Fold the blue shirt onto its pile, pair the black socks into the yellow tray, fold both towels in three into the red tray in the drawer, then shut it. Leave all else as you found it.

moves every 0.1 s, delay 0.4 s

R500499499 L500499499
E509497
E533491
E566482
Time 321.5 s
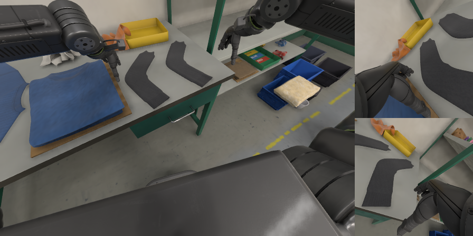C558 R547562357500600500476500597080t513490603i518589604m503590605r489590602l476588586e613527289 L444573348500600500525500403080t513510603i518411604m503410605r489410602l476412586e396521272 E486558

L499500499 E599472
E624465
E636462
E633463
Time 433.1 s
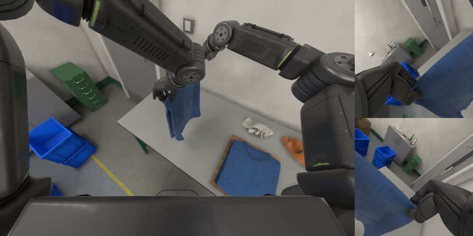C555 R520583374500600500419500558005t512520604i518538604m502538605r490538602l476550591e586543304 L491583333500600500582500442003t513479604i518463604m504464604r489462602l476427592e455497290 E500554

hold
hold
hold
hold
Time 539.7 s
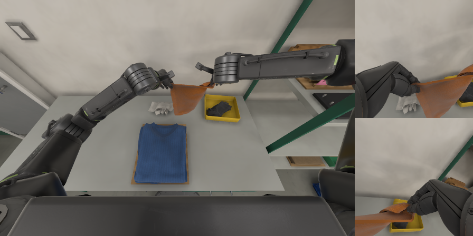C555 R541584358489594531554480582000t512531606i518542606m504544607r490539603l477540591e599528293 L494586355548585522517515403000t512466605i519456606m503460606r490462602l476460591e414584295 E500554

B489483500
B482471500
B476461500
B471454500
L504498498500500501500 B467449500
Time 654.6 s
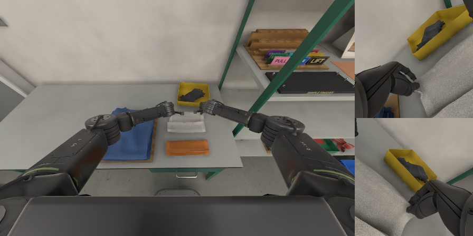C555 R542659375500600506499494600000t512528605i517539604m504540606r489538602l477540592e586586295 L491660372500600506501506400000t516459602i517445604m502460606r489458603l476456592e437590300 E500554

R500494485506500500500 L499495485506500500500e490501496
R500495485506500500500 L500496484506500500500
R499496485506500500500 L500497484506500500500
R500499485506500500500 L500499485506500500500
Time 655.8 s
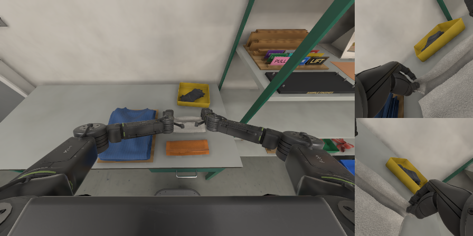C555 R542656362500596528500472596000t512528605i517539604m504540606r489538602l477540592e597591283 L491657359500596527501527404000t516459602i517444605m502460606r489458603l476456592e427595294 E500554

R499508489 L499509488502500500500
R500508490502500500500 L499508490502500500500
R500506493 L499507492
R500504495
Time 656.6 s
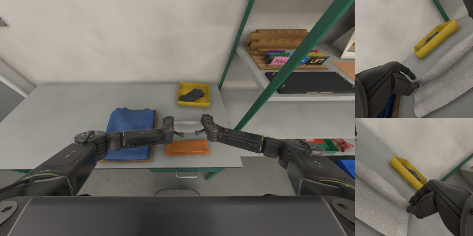C555 R542661355500594534500466594000t512528605i517539604m504540606r489538602l477540592e599595278 L491662353500594534501534406000t516459602i517444605m502460606r489458603l476456592e425600290 E500554

hold
R499500498 L499500497
R499500496498500500500 L499500495499500500500
R499501494 L499500493498500500500e499497502
R500501494497500500500 L500499493497500500500
R500501495 L500499495
hold
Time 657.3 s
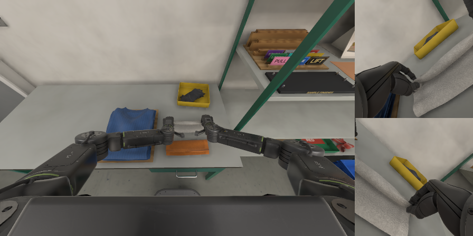C555 R542661355500594534500466594000t512528605i517539604m504540606r489538602l477540592e599596278 L492662352500594534501534406000t516459602i517444605m502460606r489458603l476456592e426600290 E500554

hold
hold
Rt505534483i499484492m501489494 Lt501476485i500515495
Rt503525490i500493497m500497497r500506502l498506501 Lt499487492i500510497m501502497r500494500l499495501
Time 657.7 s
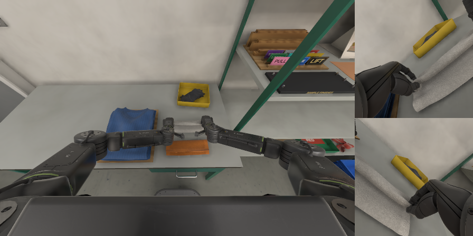C555 R542662353499595532500468595000t512528605i517539604m504540606r489538602l477540592e599595278 L491662350500595532500532405000t516459602i517444605m502460606r489458603l476456592e425600290 E500554

Rt501504498i501511501m500509499r499518502l497518502 Lt497509501i500499500m500487500r500485501l499485501
Rt500488500i500519501m500521500r500522501l499523500 Lt496526502i500492500m500475501r500482500l500482500
Rt500484500i500522500m500522499l502520499 Lt496530503i500492501m500476500r500483500l501483499
Rt500483500i499518499m500517499r501508499 Lt496529501i500492500m502482498
Rt500492500i500510500r501507499l502506499 Lt499511500i500496500m502493498r500494499l501494499
Rt500498500i499503500m500502500 Lt500502500i500499500m501499500
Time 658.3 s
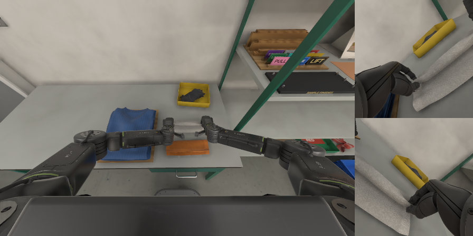C555 R542662353499595531500469595001t513528605i519542605m503543606r489544603l475546593e599595278 L491662350500595531500531405000t517458601i518443605m503459605r489452603l475451593e425600290 E500554

Rt500501500 Lt500498500m500499501r500501500l501500500
Ri500499500 Lt501492500i500504500m499501501r500504500l500504500
Lt500499500i500501500r501500500l500500501
Lt500495500i500502500m500502500r500503500l500504500
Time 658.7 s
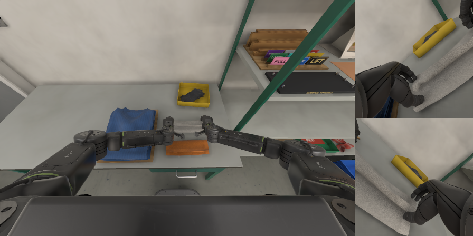C555 R542662353499595531500469595037t513514604i518563605m503564605r489561603l477565592e599595278 L491662350500595531501531405040t513487604i518435605m503435605r489436603l476435592e425599290 E500554

Lt500503500i500499500m500501500r500497500l500498500
Lr500498500
hold
hold
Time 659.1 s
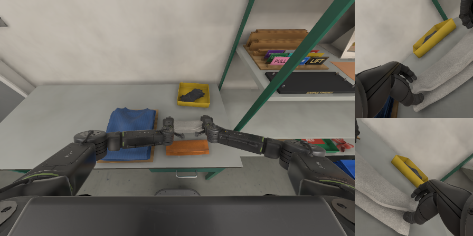C555 R542662353499595531500469595038t513514604i517565605m503565605r490565602l477567592e599595278 L491662350500595531500531405036t513484604i518436605m503434605r489437602l477436592e425600290 E500554

Ll500499500
R500499499499500500500 L500499499499500500500
R500499498497499500500 L500499498496500500500
R500499497493499500500 L500499497493500500500
R500500494490500500500 L499499495490500500500
R499500491487500499500 L499499492488500500500
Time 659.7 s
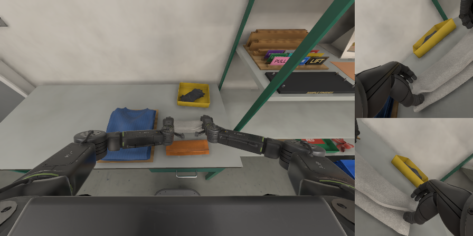C555 R542662353499595531500469595038t513514604i518565605m503565605r490565602l477567592e599595278 L491662350500595531500531405038t513486604i518436605m503435605r489435602l477434592e425600290 E500554

R499499488486500499500 L500499489486500500500
R500499483486500500500 L500498485486500500500
R500498479487500500500e506489504 L500498480487500500500
R500497475489500500500 L500497477489500500500
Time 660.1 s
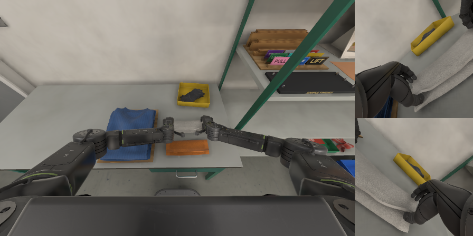C555 R542662352499597523499477597038t513514604i518565605m503565605r490565602l477567592e599594279 L491662349500597523501523403038t513486604i518436605m503435605r489435602l477433592e425599291 E500554

R500495475 L500496477491500500500
R500490476 L498491480e492495500
R500483479502500500500 L497484483499500500500e490493501
R500478482506500500500 L496477488
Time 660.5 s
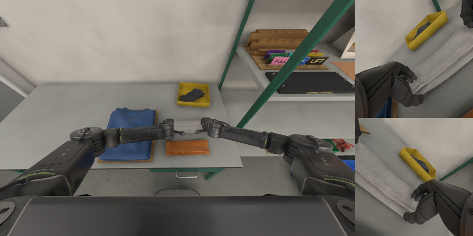C555 R542662346499600508499492600038t513514604i518565605m503564605r490565602l477567592e601591280 L492662343500600507501507400038t513486604i518436605m503435605r489435602l477433592e424597291 E500554

R499479484507500500500 L495475492502501499500
R499482486508500500500 L495474496503502499500
R499485488508500500500 L495474499503502499500
R499487489508500500500 L495473500503503499500
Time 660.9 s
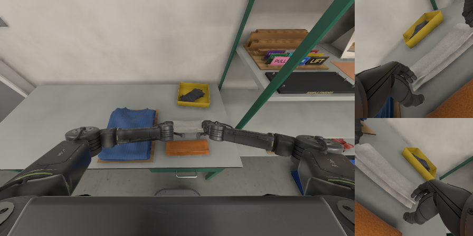C555 R542658338500600505499495600038t513514604i518565605m503565605r490565602l477567592e604589278 L491659337500600502501502400038t513486604i518436605m503435605r489435602l477433592e421596291 E500554

R498488490508500500500 L494472501502503499500
R498489491508500500500 L494472502502503499500
R497490491508500500500 L493472502502503499500e487484503
R497490492508500500500 L493472502502503498500
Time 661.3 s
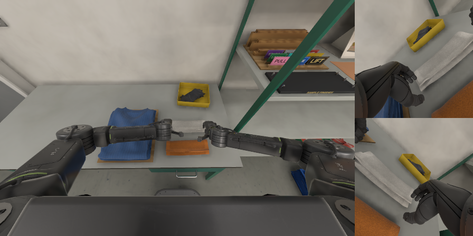C555 R542652334500599514499486599038t513514604i518565605m503565605r490565602l477567592e608588275 L490650336501600505499505400038t513486604i518436605m503435605r489435602l477433592e417593292 E500554

R497491491508500500500 L492472503502503498500
R497492491507500500500 L492473503502503499500
R497493492507500500500 L492474503503502499500
R498493492507500500500 L492474503503502499500
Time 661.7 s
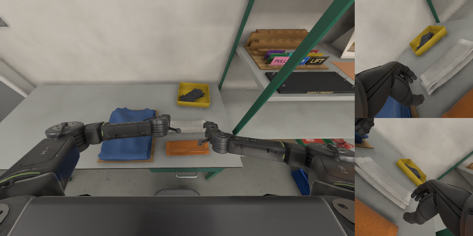C555 R541649332500597524499476597038t513514604i518565605m503565605r490565602l477567592e609588272 L488641337502600508495508400038t513486604i518436605m503435605r489435602l477433592e412589292 E500554

R498493492507500500500e501501498 L491474503
R498494492506500500500 L490475504502502499500
R497494492506500500500 L489476504502502498500
R497494492506500500500 L489475505502502498500e487483498
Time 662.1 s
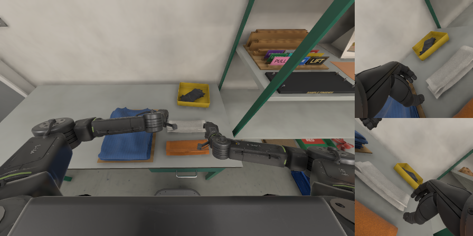C555 R541646330500595531499469595038t513514604i518565605m503565605r490565602l477567592e610589270 L486633338504599510493510401038t513486604i518436605m503435605r489435602l477433592e408584292 E500554

R497494492506500500500 L488475506
R497495492506500500500 L488476506502501499500
R497495493506500501500 L487476506502502499500
R497495493506500500500e499508491 L487476507502502499500
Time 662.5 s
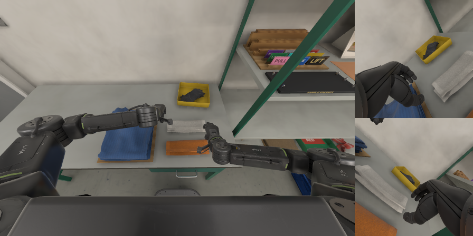C555 R540644327500592539499461592038t513514604i518565605m503565605r490565602l477567592e610590269 L482623340506599513490513401038t513486604i518436605m503435605r489435602l477433592e404580291 E500554

R497496493506500500500e499509489 L486476507502502498500
R497496493506500500500e498510488 L486477508
R497496494507500500500e498509490 L485477508502501498500
R497497494507500500500e498509490 L485477509502502499500
